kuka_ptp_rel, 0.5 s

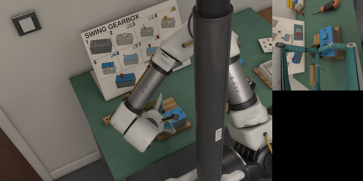R joints 151 0 -120 128 -80 85 154, 422 -92 85, 53 -52 -67, -47 47 -74, 4, tips 0 -6 166, 9 4 167, -9 4 168. Torso joints 218. Base. Camera -141 218 1055, 57 -22 -79, -44 -89 -7

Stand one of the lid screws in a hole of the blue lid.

PTP_REL {A1 -0.71, A2 -0.56, A3 -0.50, A4 0.10, A5 -0.65, A6 -0.33, A7 0.91}
GRIP(1.1)
